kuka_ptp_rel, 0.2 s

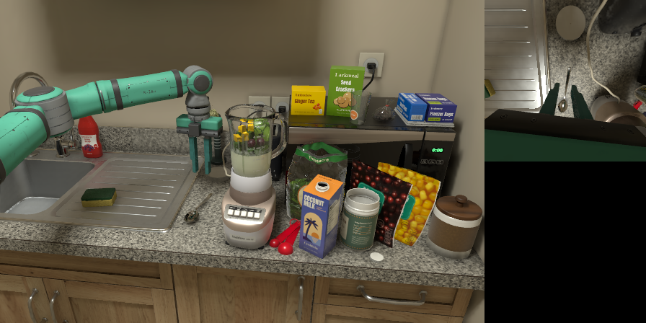R joints -14 94 88 71 -93 -94 -49, 729 -234 114, -1 1 -100, -15 -99 -1, 30. Camera -259 -495 618, 90 12 -43, 13 -99 -1

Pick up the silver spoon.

PTP_REL {A1 2.63, A2 -2.02, A3 1.43, A4 -5.07, A5 1.46, A6 2.14, A7 3.42}
